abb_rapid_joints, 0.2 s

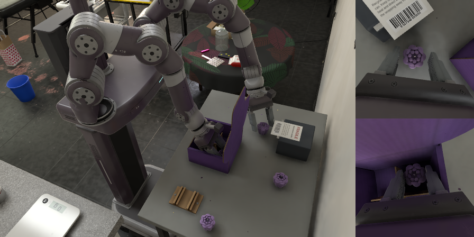R joints -34 21 76 74 -139 29 -9, 429 -27 44, 59 1 -81, 1 -100 -1, 46. L joints 11 45 45 72 -86 -29 -147, 528 166 39, 39 -42 -82, -74 -68 0, 62. Torso joints 819. Base. Camera 632 -629 868, -37 60 -70, 89 44 -10
T_ROB_R: MoveAbsJ [-33.8,20.6,76.5,74.1,-139.1,29.1,-8.7], vmax, fine, tool0;
T_ROB_R: g_MoveTo 45.7;
T_ROB_L: MoveAbsJ [10.6,45.0,45.1,71.9,-86.0,-29.3,-147.2], vmax, fine, tool0;
T_ROB_L: g_MoveTo 61.8;
Set_torso [818.7];
Set_base [0.0,0.0,0.0];

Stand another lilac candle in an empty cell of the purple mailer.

T_ROB_R: MoveAbsJ [-33.6,21.1,76.4,73.7,-139.2,28.6,-8.8], vmax, fine, tool0;
T_ROB_R: g_MoveTo 43.4;
T_ROB_L: MoveAbsJ [10.5,44.8,45.2,72.0,-85.6,-29.1,-147.1], vmax, fine, tool0;
T_ROB_L: g_MoveTo 53.6;
Set_base [-0.1,0.2,0.0];
